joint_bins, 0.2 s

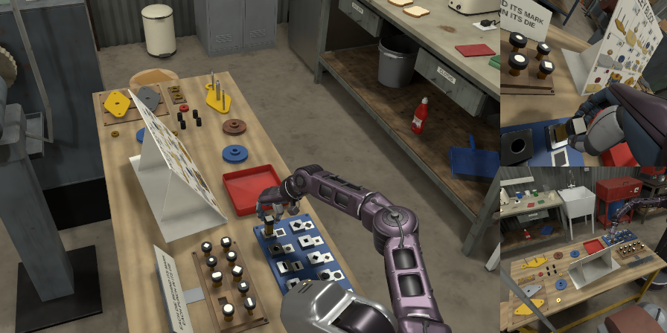R joints 90 30 -103 54 115 -46 -30, 663 -147 909, 1 0 -100, 72 69 0, 22, tips 13 20 104, 20 55 106, 6 53 105, -9 35 47, -18 35 43. Torso joints 625. Base. Camera -149 196 1843, 72 -25 -65, -33 -94 1

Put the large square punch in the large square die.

127 128 128 127 128 128 127 21 128 128 128 128 128 128 128 128 128 128 128 128 128 128 128 128 128 128 128
